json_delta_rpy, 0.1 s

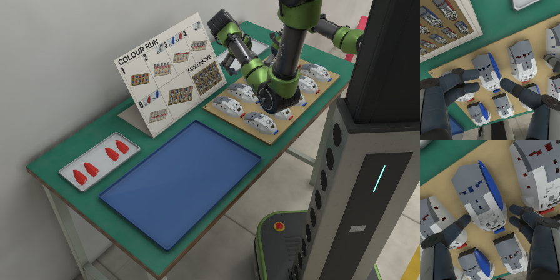R 531 143 31, 4 2 -100, 42 -91 0, 67, tips 0 -43 145, 12 42 147, -12 42 147. L 434 313 94, 1 -4 -100, 34 -94 4, 31, tips 0 24 129, 12 -24 131, -12 -23 130. Base. Camera -892 500 1050, 71 -4 -70, -5 -100 0

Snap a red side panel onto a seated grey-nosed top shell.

{"right": {"position": {"x": -0.9, "y": -4.7, "z": 14.5}, "grip": 0.54}}
